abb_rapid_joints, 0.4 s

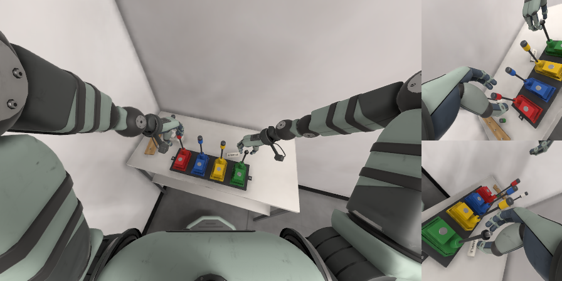R joints 134 25 3 116 -18 -15 -86, 434 -162 1005, 1 0 -100, 27 96 0, 31, tips 13 18 105, 20 61 105, 6 61 106, -8 34 55. L joints 165 -16 -12 136 -37 4 -23, 419 129 1132, 0 1 -100, -86 51 1, 41, tips 13 -12 104, 20 -66 105, 6 -66 105, -9 -34 55. Torso joints 835. Base. Head 0 56. Camera 124 -2 1556, 56 0 -83, 0 -100 0
T_ROB_R: MoveAbsJ [133.7,24.6,3.2,116.2,-18.5,-14.5,-85.8], vmax, fine, tool0;
T_ROB_R: g_MoveTo 31.1;
T_ROB_R: Set_thumb [12.9,17.5,104.7];
T_ROB_R: Set_index [20.3,61.0,105.5];
T_ROB_R: Set_middle [5.5,61.4,105.5];
T_ROB_R: Set_ring [-8.2,33.9,55.4];
T_ROB_L: MoveAbsJ [164.6,-16.1,-11.6,135.7,-36.5,3.7,-23.4], vmax, fine, tool0;
T_ROB_L: g_MoveTo 41.3;
T_ROB_L: Set_thumb [12.9,-12.1,104.2];
T_ROB_L: Set_index [19.8,-65.9,105.3];
T_ROB_L: Set_middle [5.5,-66.2,105.2];
T_ROB_L: Set_ring [-8.7,-33.6,55.2];
Set_torso [834.6];
Set_base [0.0,0.0,0.0];
Set_head [-0.1,56.0];

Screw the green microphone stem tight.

T_ROB_R: MoveAbsJ [124.9,12.3,2.4,94.9,-28.0,-52.6,-115.8], vmax, fine, tool0;
T_ROB_R: Set_thumb [13.0,17.6,104.7];
T_ROB_R: Set_middle [5.6,61.3,105.6];
T_ROB_R: Set_ring [-8.2,33.9,54.8];
T_ROB_L: MoveAbsJ [164.7,-16.1,-11.7,135.9,-36.5,3.7,-23.5], vmax, fine, tool0;
T_ROB_L: g_MoveTo 41.5;
T_ROB_L: Set_thumb [13.6,-12.1,104.2];
T_ROB_L: Set_index [20.0,-65.5,105.4];
T_ROB_L: Set_middle [5.6,-66.2,104.9];
T_ROB_L: Set_ring [-8.8,-33.7,55.1];
Set_base [0.0,-0.1,0.0];
